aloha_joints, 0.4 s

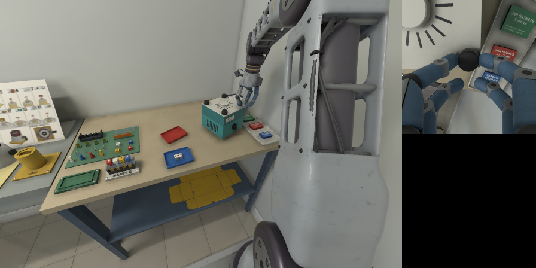R joints 25 31 84 0 65 46, 864 -257 170, 0 0 -100, 33 -95 0, 24, tips 19 -20 147, 18 20 146, -18 14 146, -18 -15 146. Torso joints 319. Base. Head -19 39. Camera 321 162 503, 74 -26 -63, -33 -94 0
[0.434, 0.543, 1.458, -0.001, 1.142, 0.805, 0.19, 0.019, -0.020, 0.147, 0.018, 0.020, 0.146, -0.018, 0.014, 0.146, -0.018, -0.015, 0.146, 0.319, 0.000, 0.000, 0.000, -0.334, 0.677]

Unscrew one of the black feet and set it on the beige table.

[0.441, 0.579, 1.395, -0.002, 1.168, -0.136, 0.05, 0.018, 0.000, 0.139, 0.018, -0.005, 0.135, -0.018, -0.005, 0.136, -0.018, 0.006, 0.136, 0.319, 0.000, 0.000, 0.000, -0.335, 0.677]
